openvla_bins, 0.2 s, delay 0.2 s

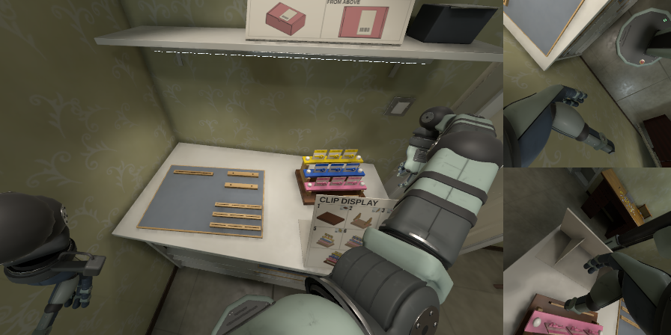R 536 30 596, 6 52 85, -31 82 -48, 63, tips 13 2 105, 20 77 105, 6 77 105, -8 34 55. L -318 258 282, -9 98 -16, 27 -13 -95, 81, tips 13 10 103, 18 -89 104, 3 -90 105, -11 -90 102. Base. Head -26 47. Camera 719, 0 -68 -73

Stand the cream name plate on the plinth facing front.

133 129 127 128 130 130 201 128 128 128 128 128 128 128 128 128 128 128 128 128 128 128 128 128 128 255 128 128 128 128 128 128 128 128 128 128 128 128 128 128 128 128 128
